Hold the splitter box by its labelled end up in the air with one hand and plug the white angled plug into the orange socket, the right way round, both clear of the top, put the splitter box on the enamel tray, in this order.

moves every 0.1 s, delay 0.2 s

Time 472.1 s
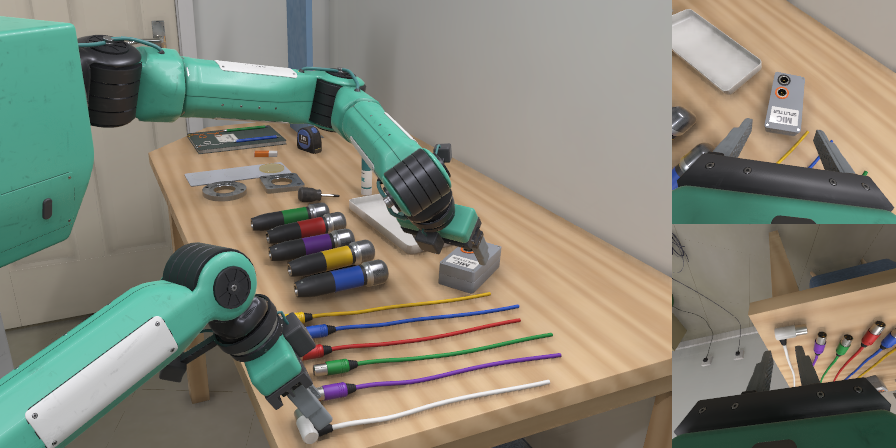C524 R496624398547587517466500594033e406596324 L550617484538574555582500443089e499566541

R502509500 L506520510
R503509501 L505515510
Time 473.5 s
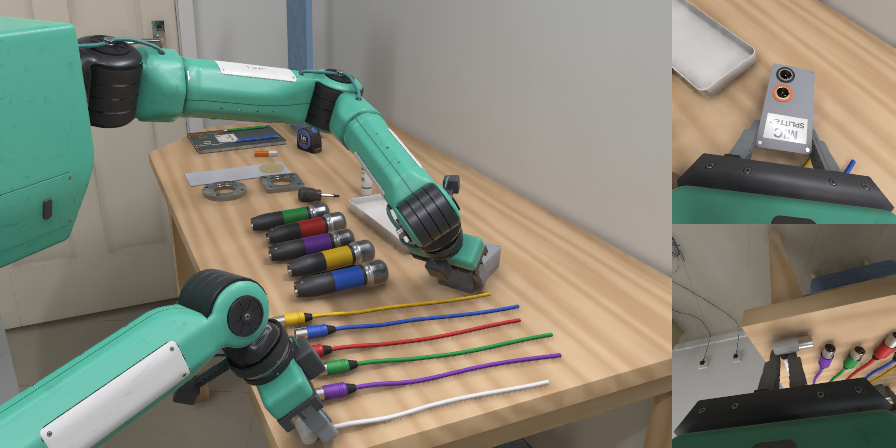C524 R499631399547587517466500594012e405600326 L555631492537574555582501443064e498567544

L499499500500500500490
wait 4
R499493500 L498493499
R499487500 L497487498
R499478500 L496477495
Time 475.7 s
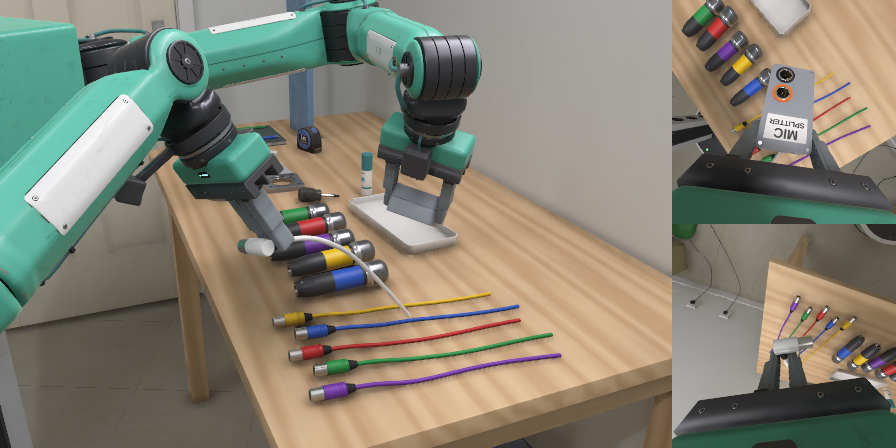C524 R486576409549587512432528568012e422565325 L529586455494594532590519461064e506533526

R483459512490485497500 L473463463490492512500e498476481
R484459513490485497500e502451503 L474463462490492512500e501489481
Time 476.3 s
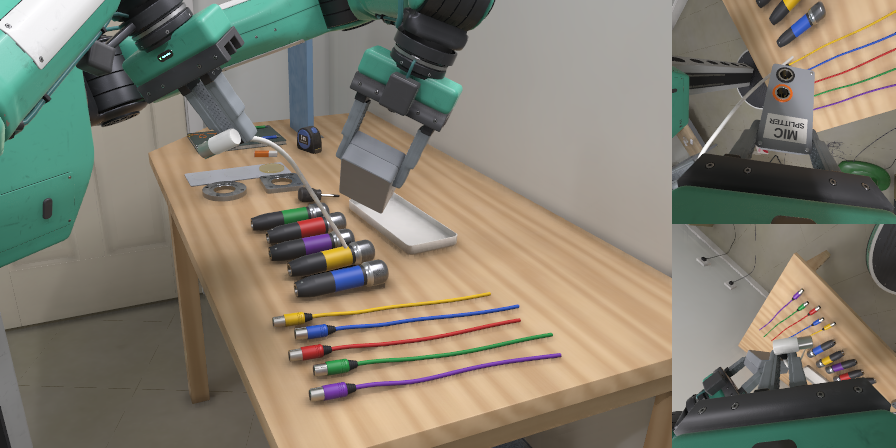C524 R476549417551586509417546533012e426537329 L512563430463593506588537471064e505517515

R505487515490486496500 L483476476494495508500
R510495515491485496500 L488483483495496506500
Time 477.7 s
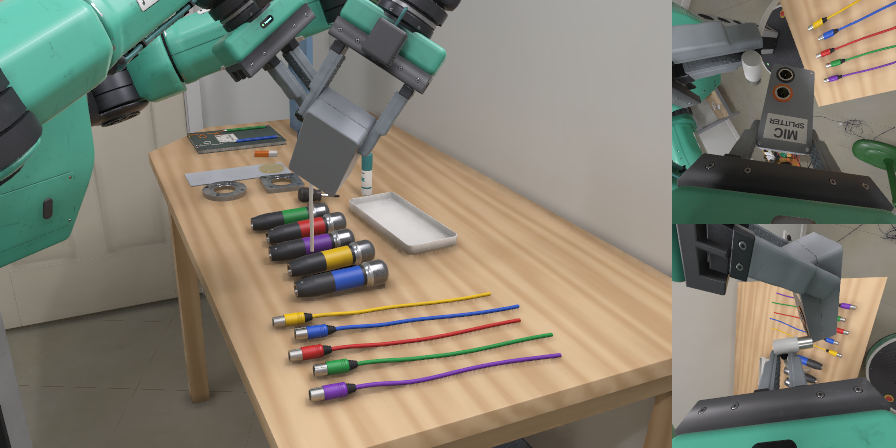C524 R497546442558581508439551439012e436524351 L502547414447584487583549474064e505515509

R511504497496493498500
R509503493497496499500
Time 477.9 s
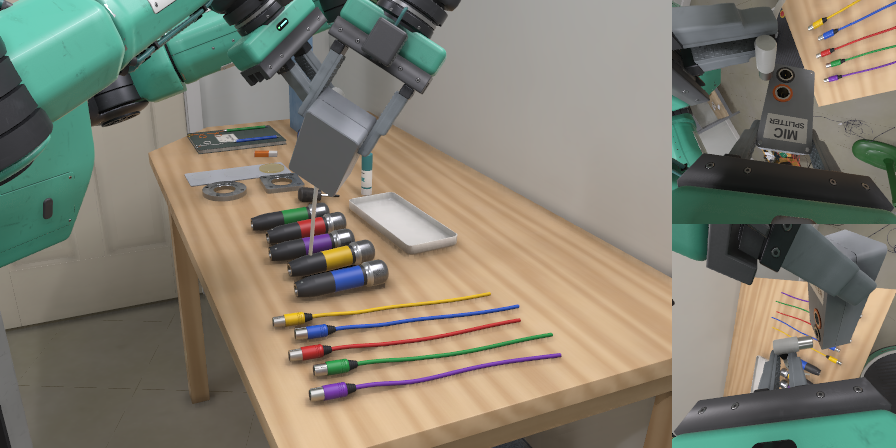C524 R501548444559580509445548431012e437524354 L502547414447584487583549474064e505515509

R506502491498498499500
R503501491
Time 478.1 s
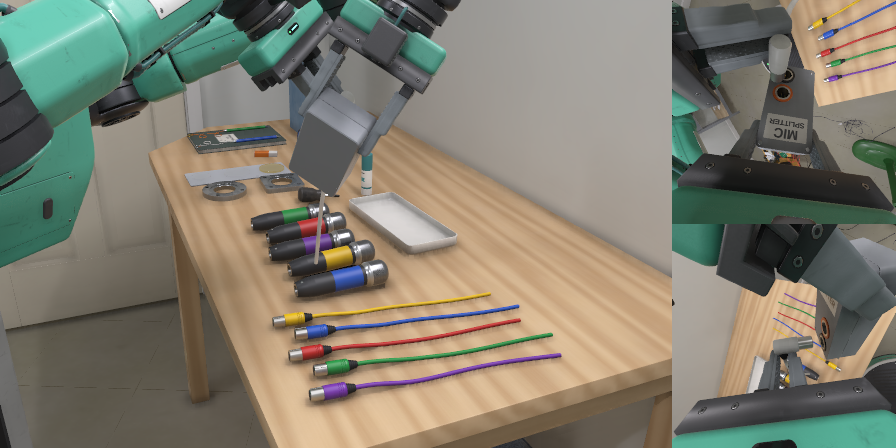C524 R503549443560580509449546427012e437525353 L502547414447584487583549474064e505515509

R501501493
R500500496
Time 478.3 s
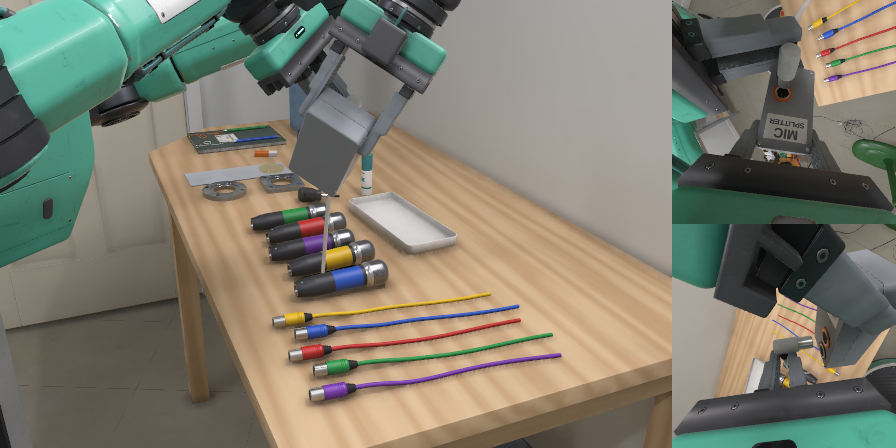C524 R505549441560580509450545426012e437525352 L502547414447584487583549474064e505515509

hold
R498498500
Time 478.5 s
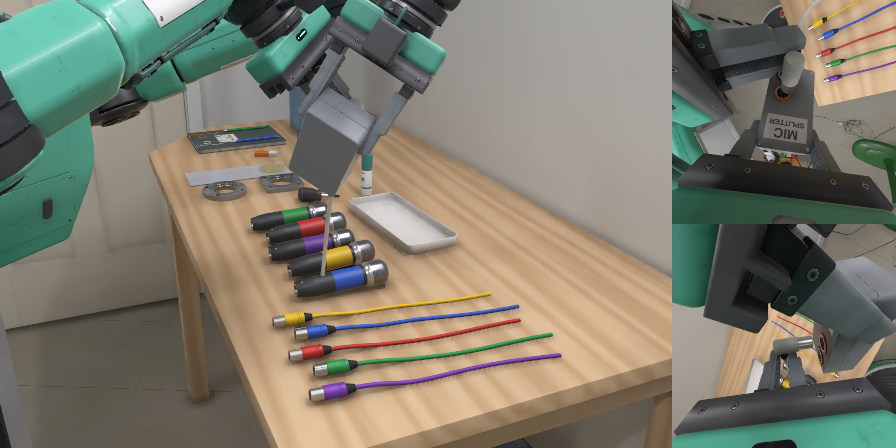C524 R505550440560580509450545426012e436526351 L502547414447584487583549474064e505515509

hold
hold
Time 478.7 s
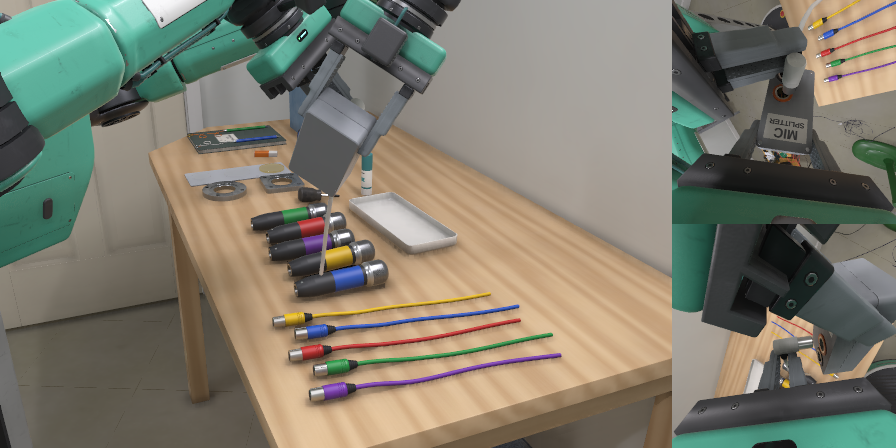C524 R506550440560580509450545426012e436526351 L502547414447584487583549474064e505515509

hold
hold
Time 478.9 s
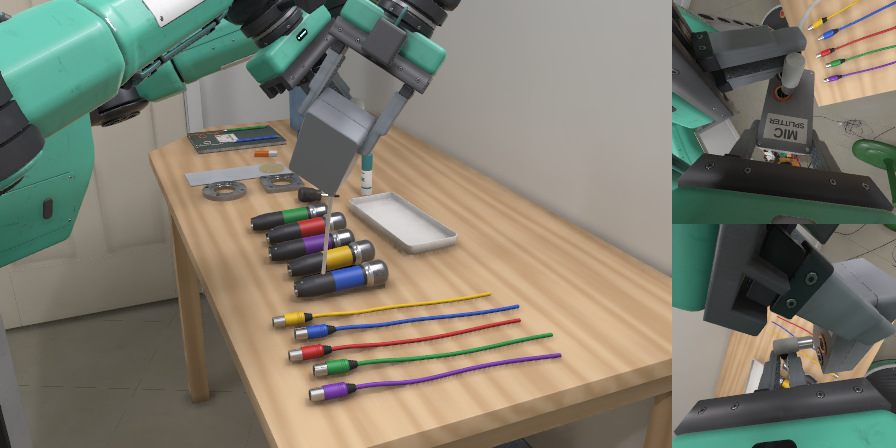C524 R506550440560580509450545426012e436526351 L502547414447584487583549474064e505515509

L498499499
hold
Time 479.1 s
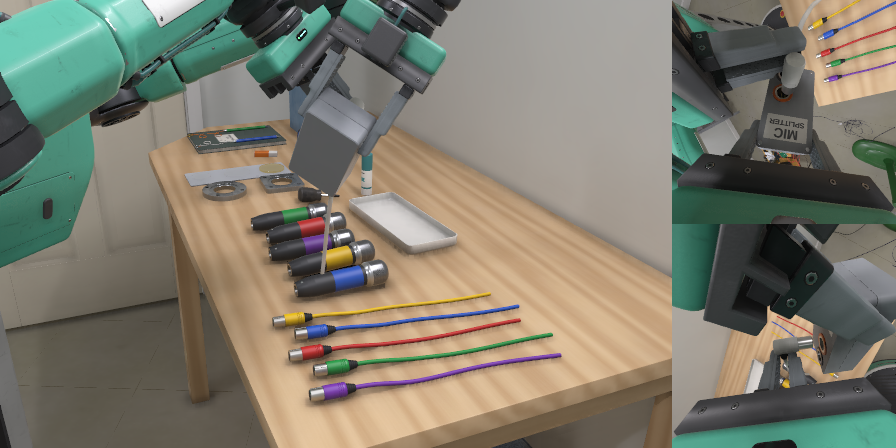C524 R505550440560580509450546426012e436526351 L502547414447584487583549474064e505515509

R497499499
hold
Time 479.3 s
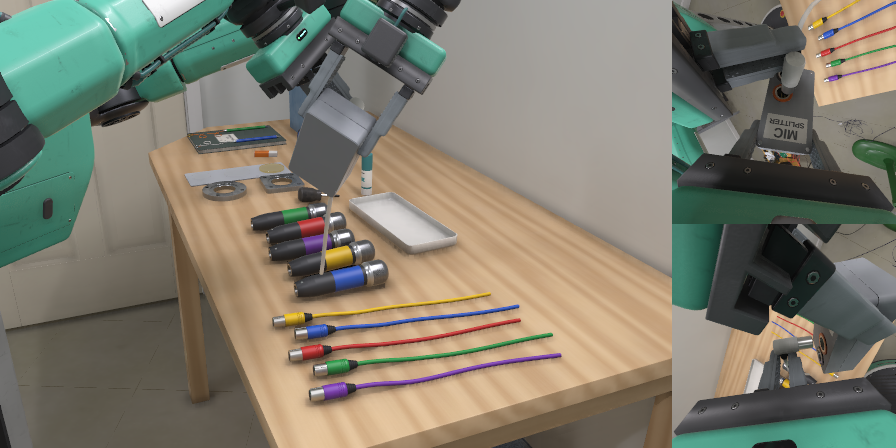C524 R505550440560580509450546426012e436526351 L502547414447584487583549474064e505515509

hold
hold
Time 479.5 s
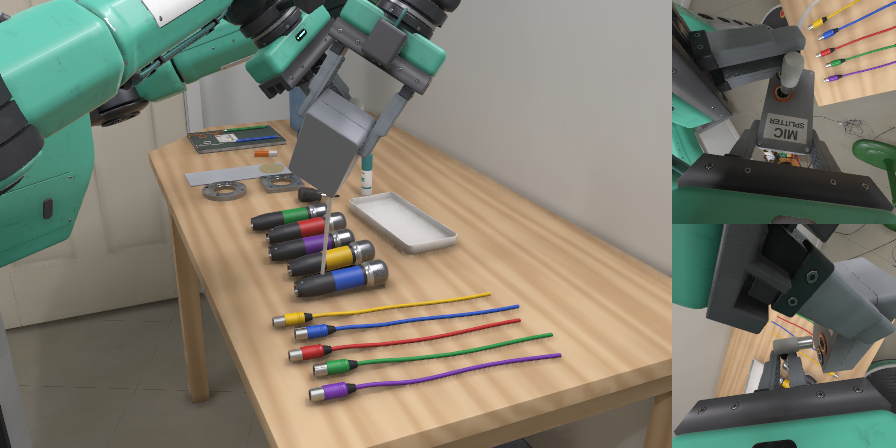C524 R505550439560580509450546426012e436526351 L502547414447584487583549474064e505515509

R497499500
R495499499
R494500498500501500500
R495500497
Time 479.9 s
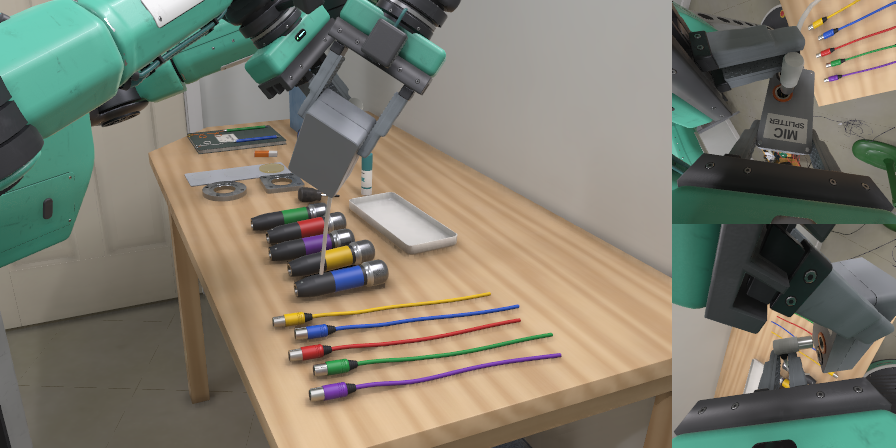C524 R505550439560580509450546426012e436526351 L502547414447584487583549474064e505515509

R496500497
R496501496
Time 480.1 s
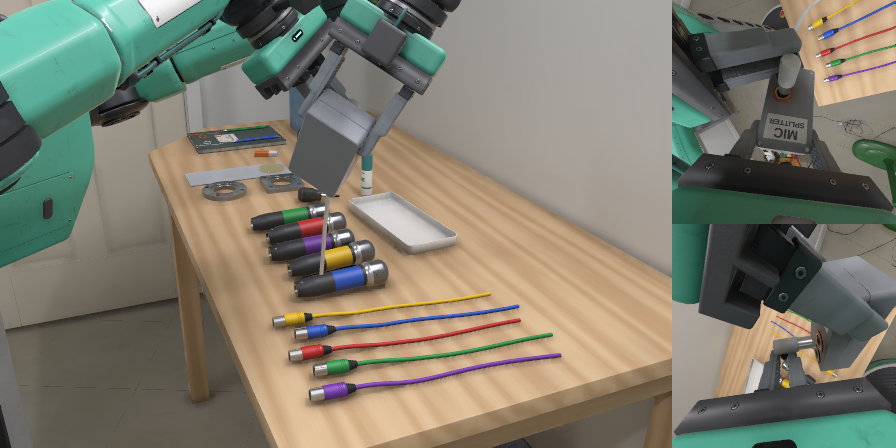C524 R504550439560580508450546427012e436526350 L502547414447584487583549474064e505515509

R496501496
R496501497
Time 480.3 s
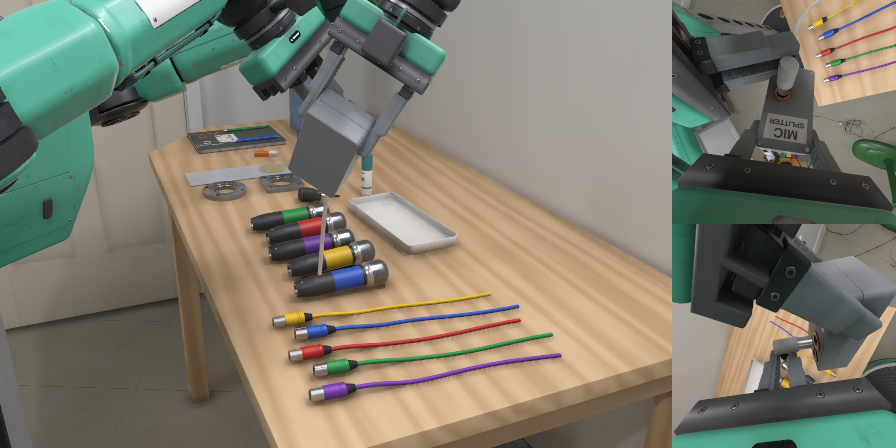C524 R504550439560580508449546427012e436526350 L502547414447584487583549474064e505515509

hold
R497500499
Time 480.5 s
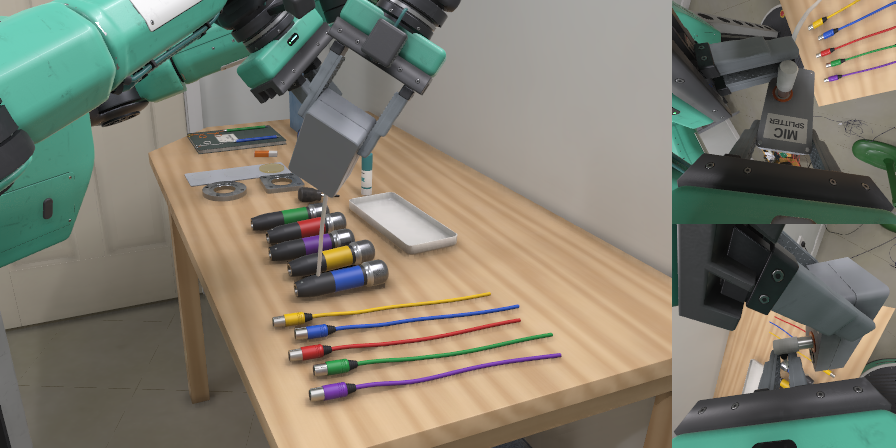C524 R503551438560580508449546427012e435526349 L502547414447584487583549474064e505515509

R498499499
hold
